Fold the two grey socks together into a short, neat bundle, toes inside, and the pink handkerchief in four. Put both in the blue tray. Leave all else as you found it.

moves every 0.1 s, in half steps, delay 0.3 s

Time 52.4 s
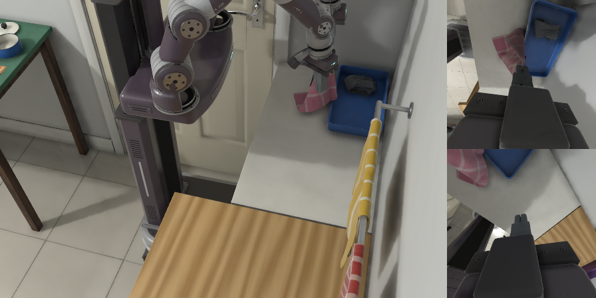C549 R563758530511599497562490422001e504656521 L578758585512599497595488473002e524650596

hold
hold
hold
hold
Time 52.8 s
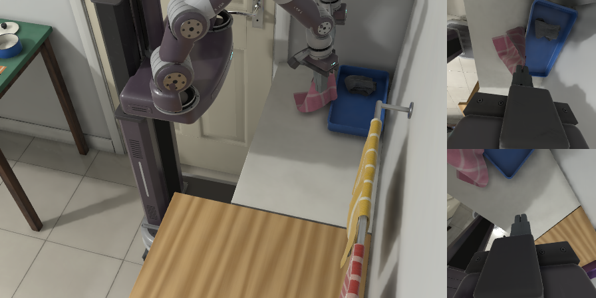C549 R563758530511599497562490422001e504656521 L578758585512599497595488473002e524650596

hold
hold
hold
hold
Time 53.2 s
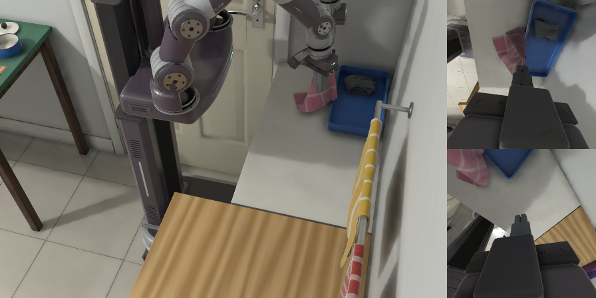C549 R563758530511599497562490422001e504656521 L578758585512599497595488473002e524650596

hold
hold
hold
hold
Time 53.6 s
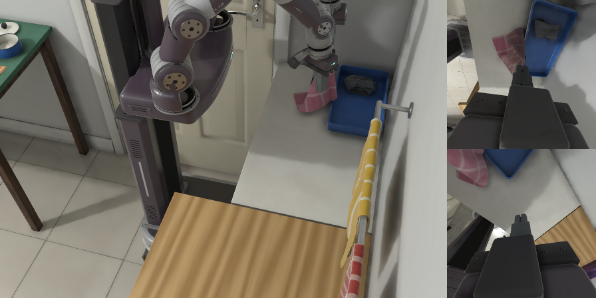C549 R563758530511599497562490422001e504656521 L578758585512599497595488473002e524650596

hold
hold
hold
hold
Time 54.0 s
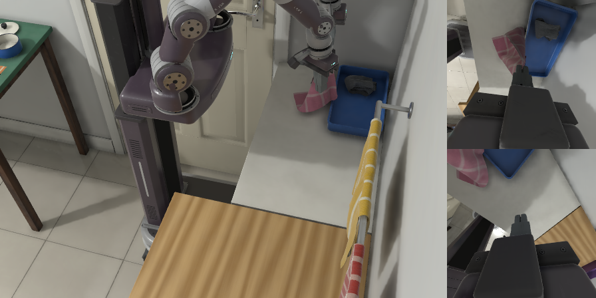C549 R563758530511599497562490422001e504656521 L578758585512599497595488473002e524650596

R486504481502500503500 L490482493501498502500
R472512458503500508513 L481466484502498503500
R460520438503500510500 L476454473502500506500
R452524426504500512524 L470450462501500509500
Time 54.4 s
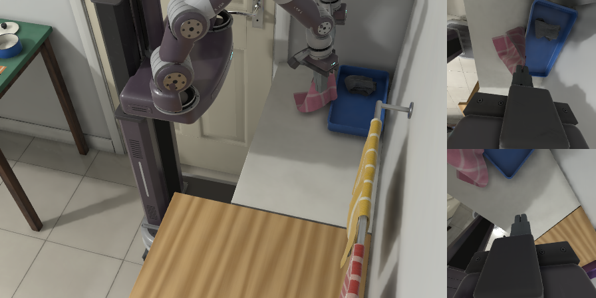C549 R562758529510599497562491422001e504656521 L578757585511599497596488473002e523649596

R453526425503500510500 L468456449501500509500
R454530427501502509510 L466466436502500506500
R456530433501504504500 L466478426501500504500
R460528438498504501500 L467488420499500506500
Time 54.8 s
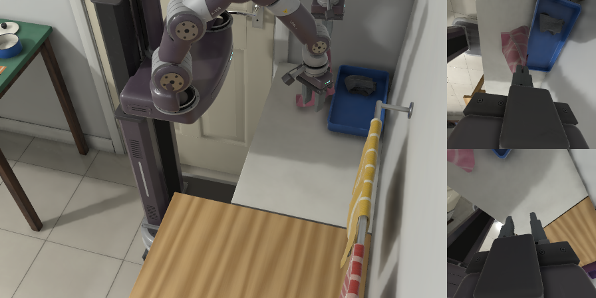C549 R553764514502600500563499422036e504656513 L572747577507600499596493473002e517645593

R460528442498504501500 L466494419
R463528443498504501500 L467494417500500503500
R464528444497504500500 L467494417500500503500
R463528445497504500500 L467496417
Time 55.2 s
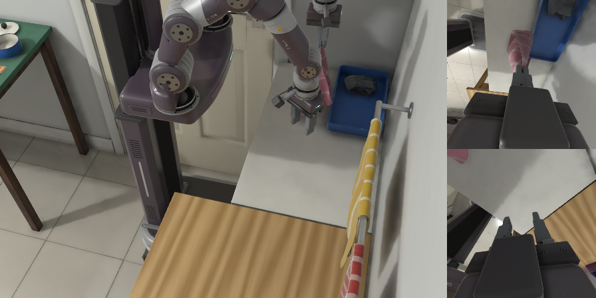C549 R545770500500600501561501420046e504657505 L565744560504600500596496473002e514645587

R463526445498504501500 L468496419498500504500
R467526447500506500500 L468494422
R470522455 L472496434500500503500
R476516468497502500500 L479498451
